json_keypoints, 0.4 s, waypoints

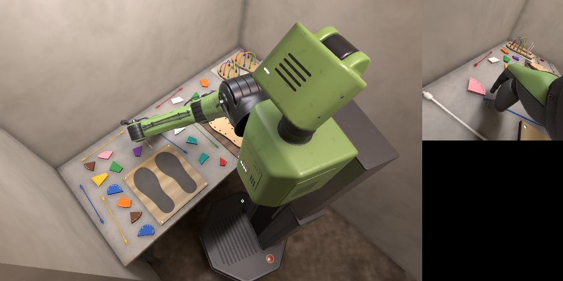R 294 -533 34, 6 -22 -97, -86 -51 7, 10, tips 15 29 125, 16 64 125, 6 44 74, -10 40 66. Base. Camera 311 186 1105, -20 -45 -87, -92 38 1
{"arm": {"points": [287.3, -505.6, 150.4, 306.7, -525.1, 32.7, 281.4, -540.2, 34.7], "thumb": [14.8, 29.3, 124.5], "index": [15.5, 64.0, 125.3], "middle": [6.3, 43.7, 74.0], "ring": [-9.8, 40.3, 65.7]}, "base": [0.0, 0.0, 0.000]}

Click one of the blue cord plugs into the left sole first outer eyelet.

{"arm": {"points": [286.9, -508.5, 138.2, 306.6, -525.3, 20.2, 282.7, -540.3, 21.7], "thumb": [14.9, 29.7, 124.3], "index": [15.5, 63.0, 125.3], "middle": [6.3, 43.6, 74.0], "ring": [-9.9, 40.3, 65.8]}}
